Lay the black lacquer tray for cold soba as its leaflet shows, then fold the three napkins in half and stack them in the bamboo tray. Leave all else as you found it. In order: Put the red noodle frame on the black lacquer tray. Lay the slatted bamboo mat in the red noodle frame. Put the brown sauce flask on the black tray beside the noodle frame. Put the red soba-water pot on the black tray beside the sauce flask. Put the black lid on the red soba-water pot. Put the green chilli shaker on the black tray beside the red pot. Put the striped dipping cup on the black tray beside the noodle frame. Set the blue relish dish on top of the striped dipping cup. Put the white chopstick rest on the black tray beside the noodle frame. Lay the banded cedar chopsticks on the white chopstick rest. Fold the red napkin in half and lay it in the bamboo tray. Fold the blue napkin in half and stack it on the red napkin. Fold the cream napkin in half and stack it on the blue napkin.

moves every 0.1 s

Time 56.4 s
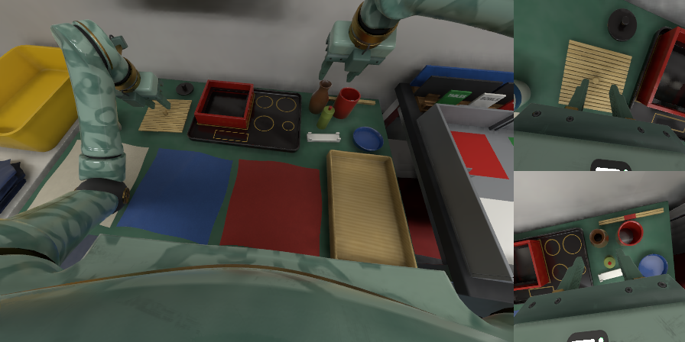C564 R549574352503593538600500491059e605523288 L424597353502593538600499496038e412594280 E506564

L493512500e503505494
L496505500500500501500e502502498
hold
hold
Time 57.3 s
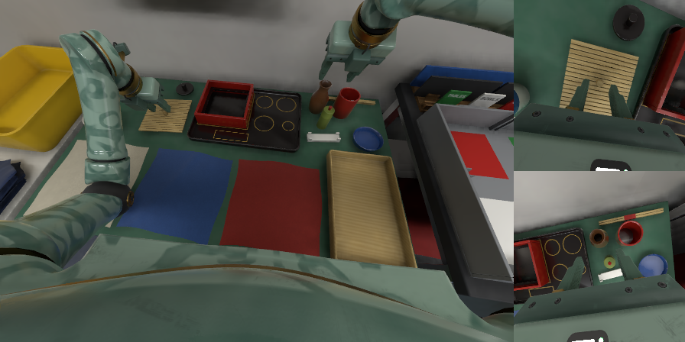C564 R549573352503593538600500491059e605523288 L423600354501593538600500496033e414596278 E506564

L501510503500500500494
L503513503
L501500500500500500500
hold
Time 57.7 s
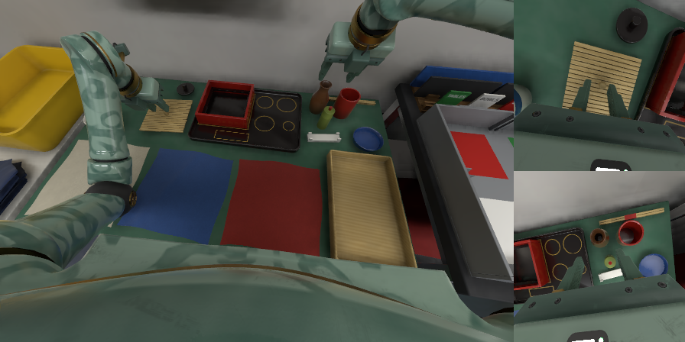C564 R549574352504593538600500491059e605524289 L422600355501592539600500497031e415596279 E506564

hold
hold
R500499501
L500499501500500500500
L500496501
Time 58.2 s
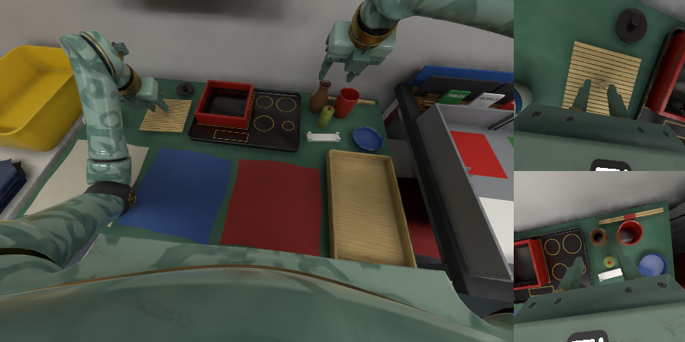C564 R549573352503593538600500491059e605523289 L421599355501592539600501497031e415596279 E506564

L500492501
L499491500
hold
L500498499
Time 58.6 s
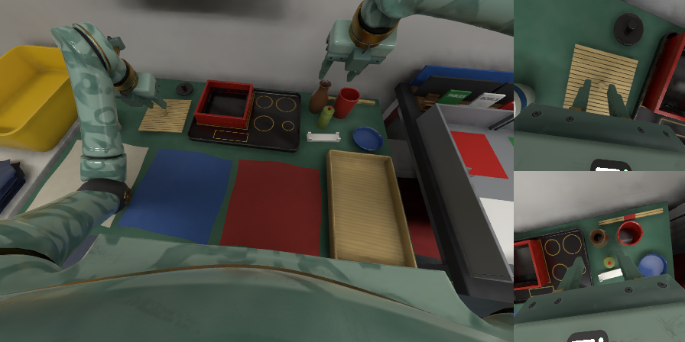C564 R549573352503593538600500491059e605523288 L421597355501592539600501497031e413594280 E506564

hold
hold
L500494496501500500500
L500487492503500500503
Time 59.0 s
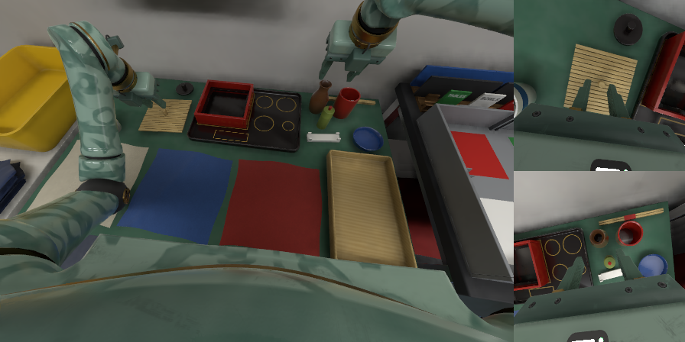C564 R549573352503593538600500491059e605523288 L421595354501592540600501497032e412594279 E506564

L499478486504500500500
L499471482505500499500
L499467480506501499500
L499467480506501499504
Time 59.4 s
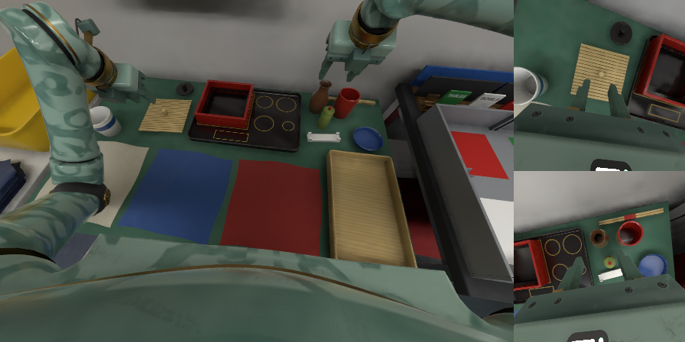C564 R549573352503593538600500491059e605523288 L421583346501588547600501496038e403591277 E506564

L499470482505500499500
L499475485504500499500
L500482489503500500500
L500489493502500500500
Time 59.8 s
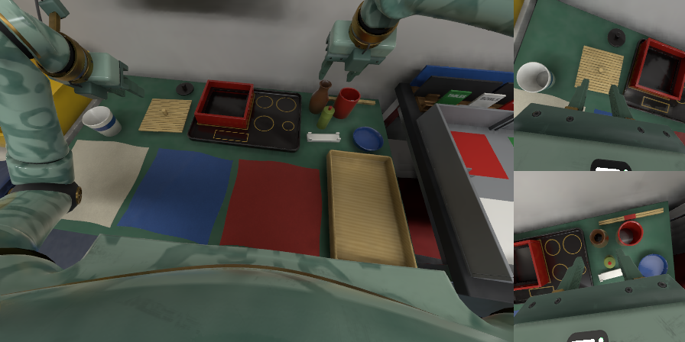C564 R549573352503593538600500491059e605523288 L421573340501585553600501496038e393584276 E506564

L500495496
hold
hold
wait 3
L501499500
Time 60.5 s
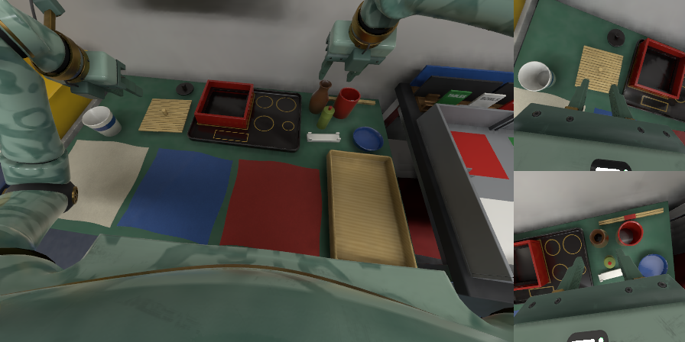C564 R549573352503593538600500491059e605523288 L421573340502585553600500496038e392583276 E506564

hold
hold
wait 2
L500500501501501501500
L500499503502502502500
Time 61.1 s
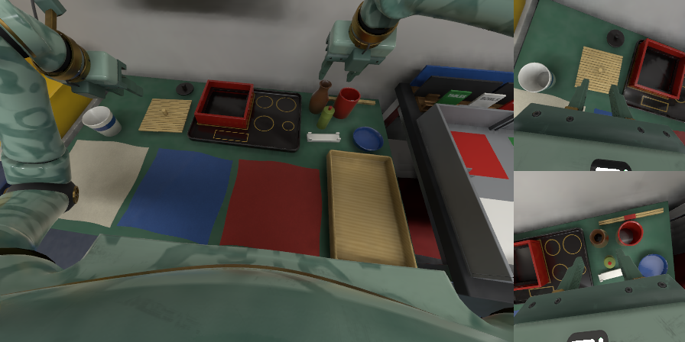C564 R549573352503593538600500491059e605523288 L421573340501584554600501495038e392583276 E506564

L500498505503503504500
L500496507504503507500e500498502
L501495510506504509500e500498503
L502493512508506510500e502500503
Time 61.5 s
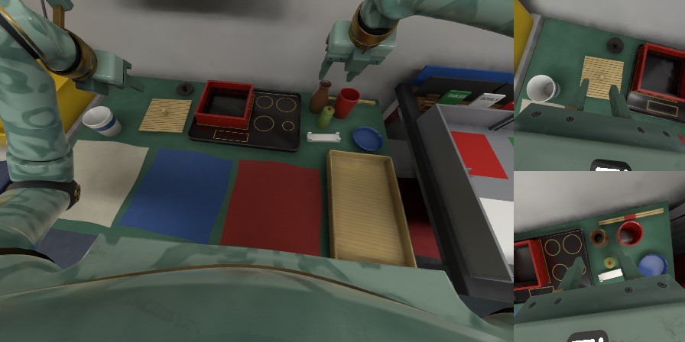C564 R549573352503593538600500491059e605523288 L422571344496580560599512490038e393583277 E506564

L503492514509507511500e504501504
L505489516511508513500e505501504
L508485518512510515500e505500505
L510481519514511517500e504499505
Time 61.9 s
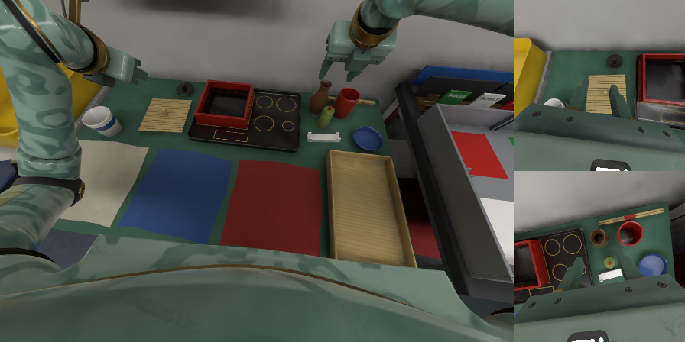C564 R549573352504593538600500491059e605523288 L424565352489568572592535482038e395583279 E506564

L511478520516512519500e502499504
L513474520518514522500e499497503
L514470518518516526500e495494501
L514467514519517530500e489490499
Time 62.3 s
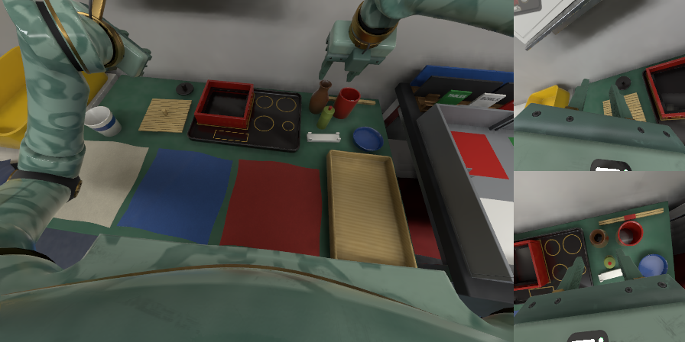C564 R549573352504593538600500491059e605523288 L430554360486543589568569478038e394581281 E506564

L516465511520518534500e483487496
L519467507521519537500e479483494
L525469502521520539500e477481492
L531475496520522541500e476479490
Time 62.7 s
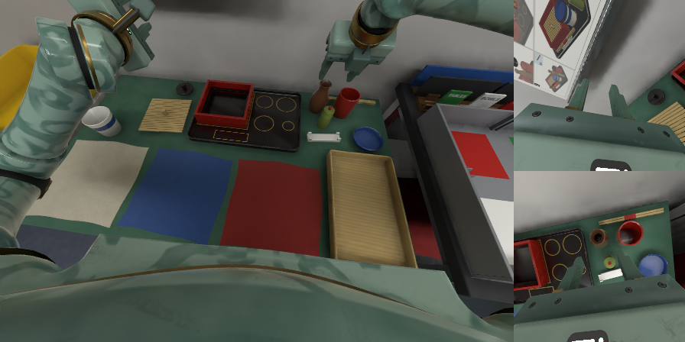C564 R549573352503593537600500491059e605523288 L440540362498509600515599491038e386573279 E506564

L536482491519523541500e476476488
L541491484519524540500e476475486
L542500477518526539500e476474483
L541507472518527539500e477473482
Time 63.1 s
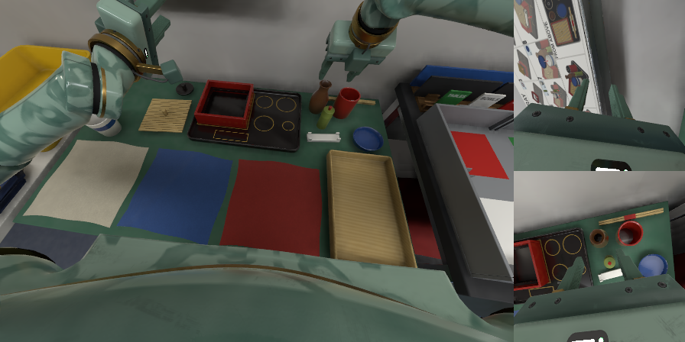C564 R549573352503593538600500491059e605523288 L457538354533491594459588523038e377563274 E506564

L536512470520526539500e479473482
L530515469522525539500e481474482
L523516469525524540500e484475483
L516517471529523540500
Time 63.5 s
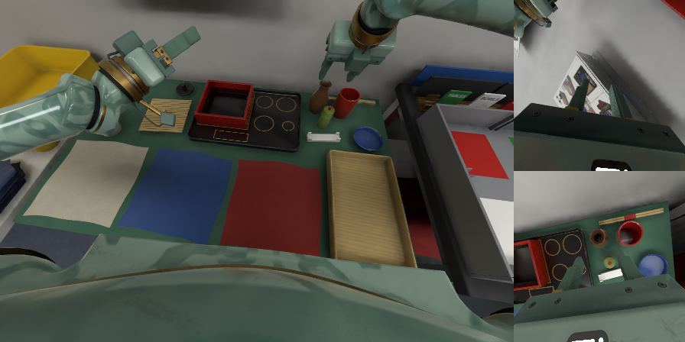C564 R549573352503593538600500491059e605523288 L469545342568492573435538565038e369553267 E506564

L511517476533522540500
L508514483539521541500
L507509487544522540500
L508508485544525537500
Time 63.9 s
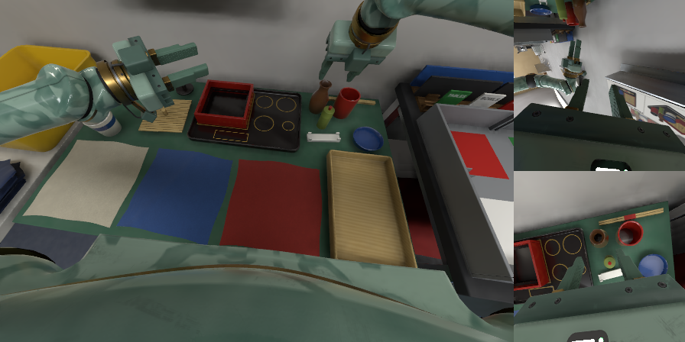C564 R549573352503593538600500491059e605523288 L473550334589504546460458581038e367547265 E506564

L507512479538526535500e501492506
L503519474532526534500e500486506
L495525473527525534500e499486503
L486530478523523534500e499487502
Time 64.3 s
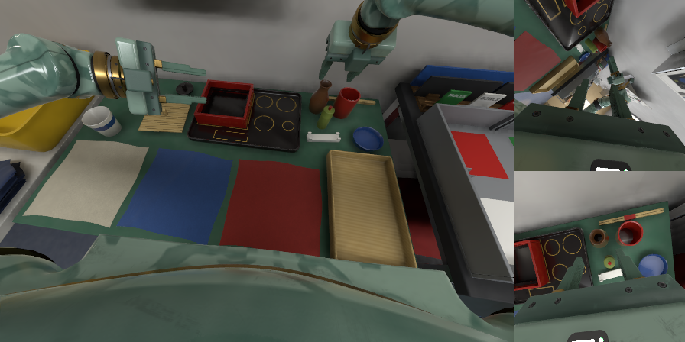C564 R549573352503593538600500491059e605523288 L473560324591536520520419555038e367542267 E506564

L477531486521520534500e500488502
L469529493519517534500e500489501
L463526499517515534500e499488501
L459521504516513533500e500489501
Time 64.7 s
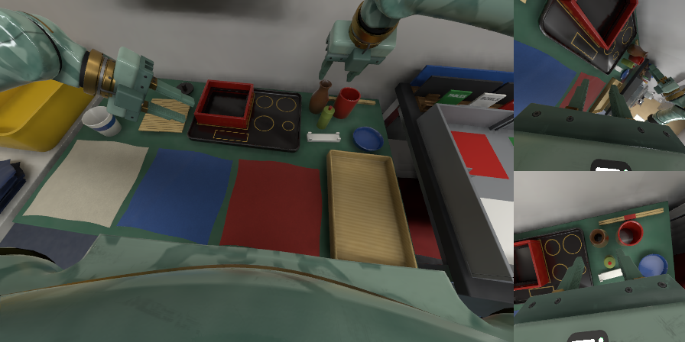C564 R549573352503593537600500491059e605523288 L459572322568572515568430523038e366537267 E506564

L456516509515511531500e500490500
L455511511513508529500e500491499
L456506512512506528500e500493500
L459502512510505526500e500493501
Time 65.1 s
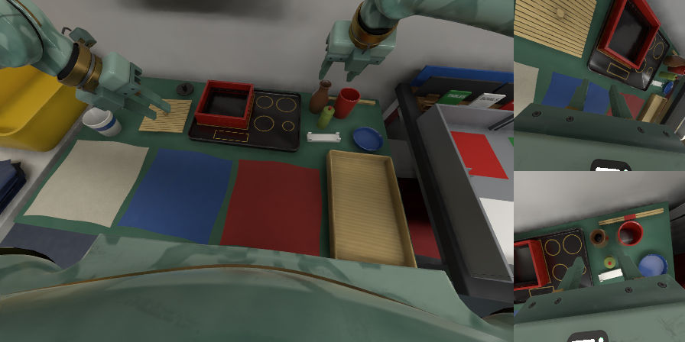C564 R549573352503593538600500491059e605523288 L440577327536590525593463502038e366534266 E506564

L462498512509504522500e500494499
L465495511508503520500e500495499
L470494509506501517500e500495500
L476494507505501514500
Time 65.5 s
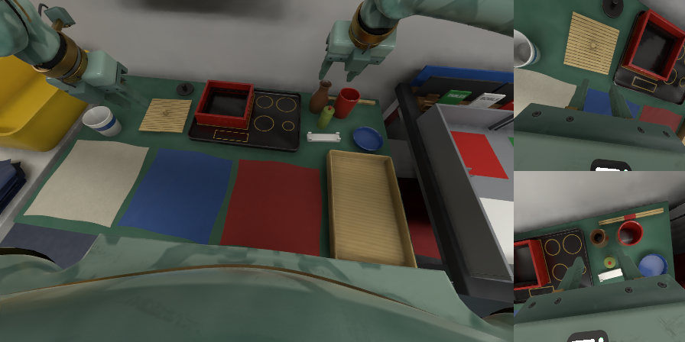C564 R549573352503593538600500491059e605523288 L426575332511593534599489496038e366532265 E506564

L481494506504501511500
L486495504503500508500
L491497502502500505500
L497498501
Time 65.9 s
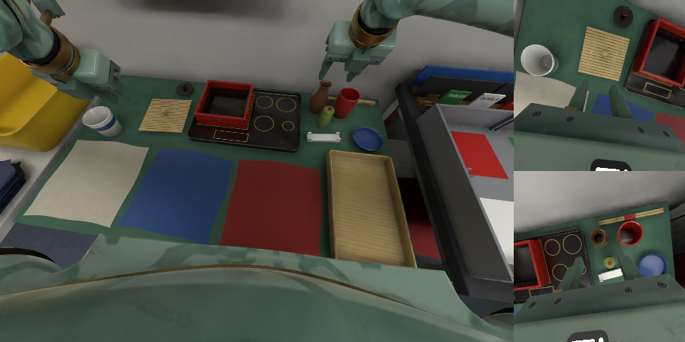C564 R549573352503593538600500491059e605523288 L421573333502593537600500495038e366531265 E506564

hold
hold
L500506504
L501513509
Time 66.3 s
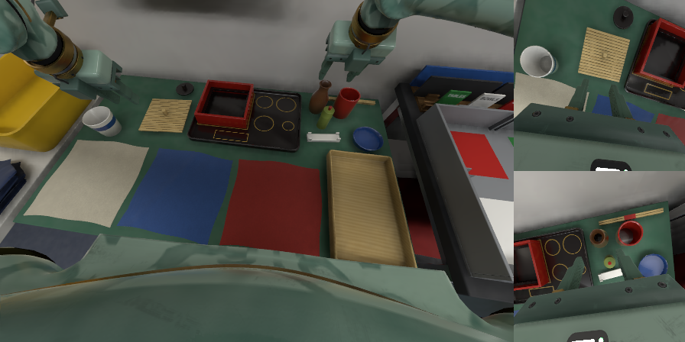C564 R549573352503593538600500491059e605523288 L421575335502593537600500495038e366531266 E506564

L502522517
L503529523
L502534526
L502534526501499501500e510507520
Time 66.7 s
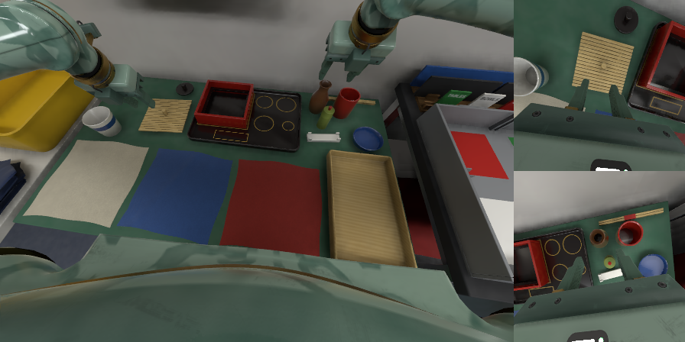C564 R549573352504593538600500491059e605523288 L422588345502593537600500495038e369534272 E506564

L502531524
L502525520
L502518514
L501510508
